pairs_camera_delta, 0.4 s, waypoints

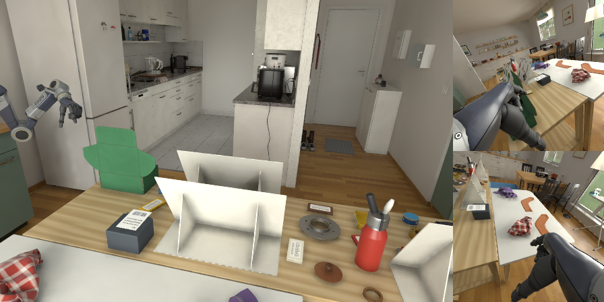R -885 64 919, 27 77 58, 60 34 -73, 72, tips 15 -12 123, 15 106 124, 6 44 75, -10 40 66, -21 39 60. L -740 -130 1345, 5 99 -15, -86 12 50, 72, tips 15 12 123, 15 -106 124, 6 -44 75, -10 -40 66, -21 -39 60. Base. Camera 687, 3 -93 -36

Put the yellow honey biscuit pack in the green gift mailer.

R: position x=+3 y=+0 z=+2 rotation rx=-0.1 ry=-0.1 rz=+0.3 grip=-1 thumb thumb_x=+0 thumb_y=+0 thumb_z=+0 index index_x=+0 index_y=+0 index_z=+0 middle middle_x=+0 middle_y=+0 middle_z=-1 ring ring_x=+0 ring_y=+0 ring_z=+0 little little_x=+0 little_y=+0 little_z=+0 | L: position x=+3 y=+1 z=+2 rotation rx=-0.1 ry=+0.0 rz=+0.1 grip=-1 thumb thumb_x=+0 thumb_y=+0 thumb_z=+0 index index_x=+0 index_y=+0 index_z=+0 middle middle_x=+0 middle_y=+0 middle_z=+0 ring ring_x=+0 ring_y=+0 ring_z=+0 little little_x=+0 little_y=+0 little_z=+0 | base forward=+78 left=+76 turn_left=+12.4
